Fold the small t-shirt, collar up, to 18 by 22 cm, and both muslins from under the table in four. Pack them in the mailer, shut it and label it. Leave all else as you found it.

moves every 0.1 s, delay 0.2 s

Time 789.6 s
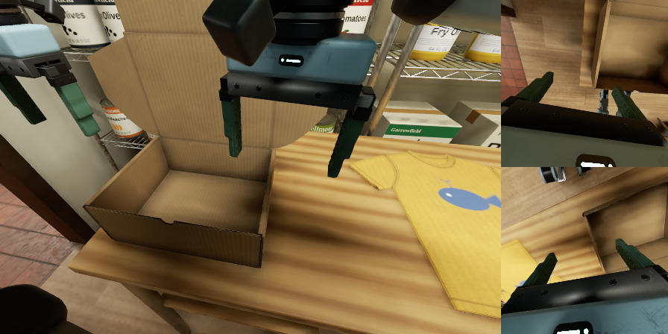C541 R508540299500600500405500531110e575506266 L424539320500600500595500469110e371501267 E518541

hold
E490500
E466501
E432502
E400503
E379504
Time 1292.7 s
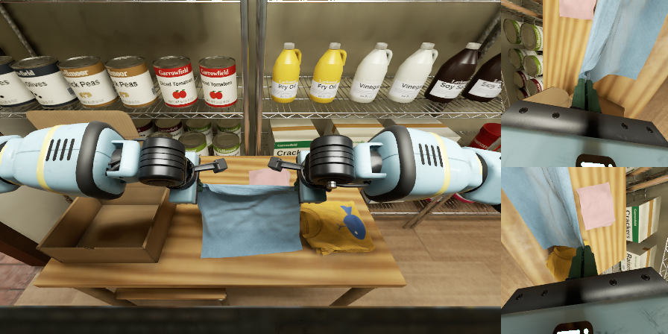C544 R531606340498587549499451587002e608558298 L462606340502587550500550413002e387550296 E500544

R501517514505501500500 L500517514505500500500
R500517514505500500500 L500518513505499500500
R500518514505500500500 L500518513505499500500
R500519513505500499500 L500519513505500501500
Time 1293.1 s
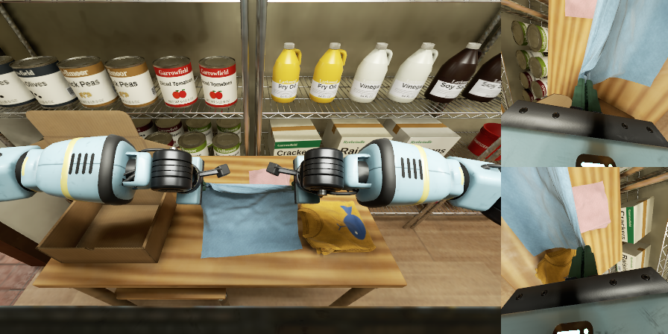C544 R531613346499583556500444583002e606562298 L462613346501583556500556417002e389554297 E500544

R500520512505500499500 L500520513505500501500
R500520511505500500500 L500520511505500500500
R500516509504500500500 L500517509504500500500
R500512506503500500500 L500512506
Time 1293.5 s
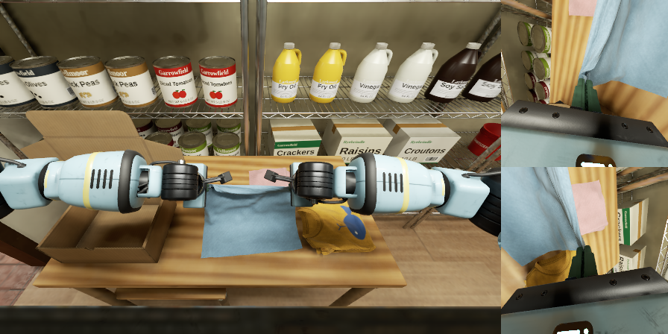C544 R531621352500579561499439579002e605568298 L462621352500579562500562421002e391560297 E500544

R500506503 L500506503501500500500
hold
R500500500
hold
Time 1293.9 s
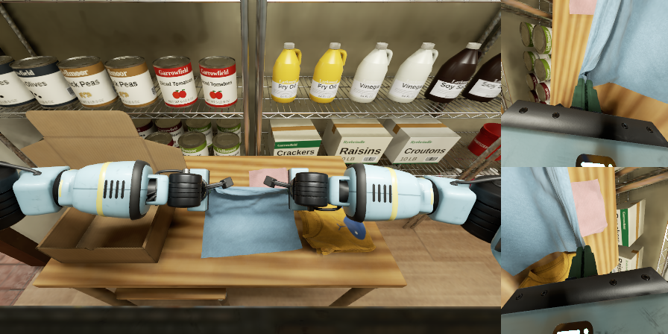C544 R531626354499577564499436577002e604570297 L462626354500577564500564423002e392562297 E500544

hold
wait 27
R500501498499500500500 L500502497499499500500
R501503496498500500500 L500503493
R502506493497499500500 L501505488497499500500e502499501
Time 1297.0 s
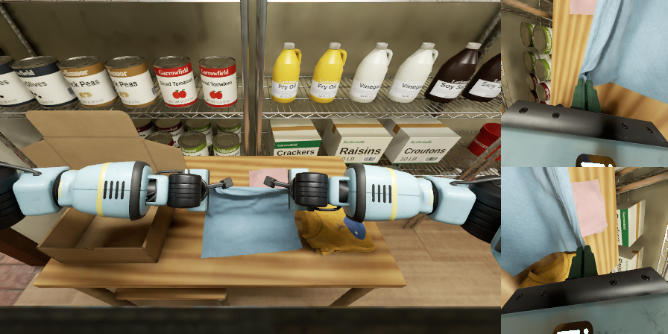C544 R531626354499577564499436577002e604570297 L462626354500577564500564423002e392563297 E500544

R502508490496498500500 L501507484496498500500
R501508489495498500500 L502508484495498500500
R502508489495499499500e502498499 L502510484495498500500
R502509490496499499500e502498499 L502509484495498500500
